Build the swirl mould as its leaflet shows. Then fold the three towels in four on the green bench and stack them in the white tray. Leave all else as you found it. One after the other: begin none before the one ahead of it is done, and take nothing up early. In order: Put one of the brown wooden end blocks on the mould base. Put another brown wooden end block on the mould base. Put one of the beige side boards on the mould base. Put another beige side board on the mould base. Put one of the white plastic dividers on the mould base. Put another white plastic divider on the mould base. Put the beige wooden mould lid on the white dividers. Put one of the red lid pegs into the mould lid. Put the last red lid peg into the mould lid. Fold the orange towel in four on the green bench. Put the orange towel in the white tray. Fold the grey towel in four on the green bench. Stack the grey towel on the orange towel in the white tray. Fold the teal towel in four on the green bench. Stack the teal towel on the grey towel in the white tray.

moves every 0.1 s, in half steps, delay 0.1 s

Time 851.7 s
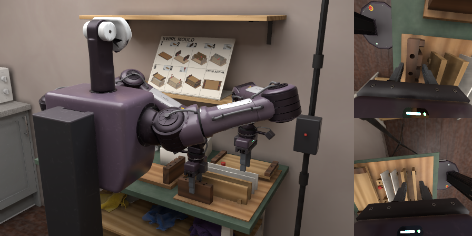C517 R563642536500600501449501414034e567558464 L517670545500600500551500586049e453566566

L498500499
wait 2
L496498498500500500460
L496498500500500500460
L496498500500500500460
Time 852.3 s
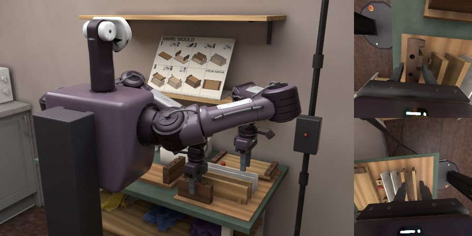C517 R563642536500600501449501414034e567558464 L517671545500600500551500586049e453567567

hold
L498498499501500498461
hold
L498498499500500500500
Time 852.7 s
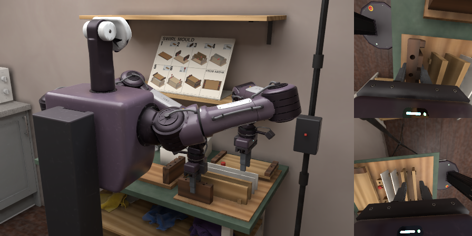C517 R563642536500600501449501414034e567558464 L516671545500600500551500586031e453567567

hold
hold
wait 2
L496478498
L496454498
